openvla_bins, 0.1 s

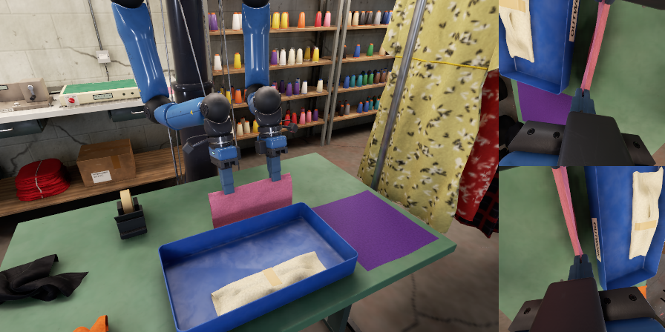R -59 64 764, 12 96 25, 40 18 -90, 2. L 76 31 817, 12 96 25, -40 -18 90, 2. Base. Camera 548, -1 -87 -49

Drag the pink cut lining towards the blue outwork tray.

125 129 135 125 129 127 8 126 129 135 125 129 127 8 128 128 128
